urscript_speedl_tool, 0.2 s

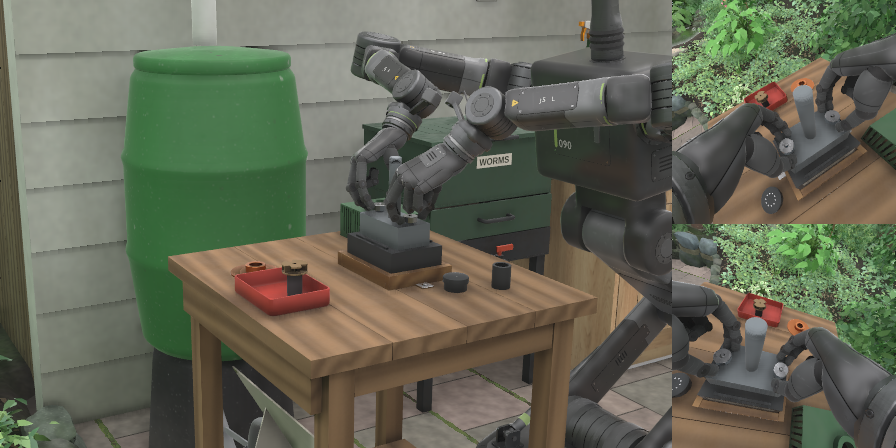R 81 401 1650, 12 94 -31, -94 0 -34, 29, tips 15 25 124, 24 68 125, 6 68 125, -10 41 63, -21 39 57. L 131 400 1565, -11 94 32, 94 0 33, 29, tips 15 -25 125, 24 -69 126, 6 -69 125, -10 -41 62, -21 -39 56. Base. Camera 519, 0 26 97, 100 -1 0

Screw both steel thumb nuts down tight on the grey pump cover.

speedl(in_tool([-0.001, 0.002, 0.003, 0.45, 0.00, -1.18]), a=5) # right
rq_move(179) # right
set_thumb([0.000, 0.000, 0.000]) # right
set_index([0.000, 0.000, 0.000]) # right
set_middle([0.000, 0.000, 0.000]) # right
set_ring([0.000, 0.000, 0.000]) # right
set_little([0.001, 0.000, 0.006]) # right
speedl(in_tool([0.002, 0.000, -0.001, 0.42, 0.00, -1.17]), a=5) # left
rq_move(177) # left
set_thumb([0.000, 0.000, 0.000]) # left
set_index([0.000, 0.000, 0.000]) # left
set_middle([0.000, 0.000, 0.000]) # left
set_ring([0.000, 0.001, 0.007]) # left
set_little([-0.002, 0.001, 0.007]) # left
set_base([0.000, 0.000, 0.00])
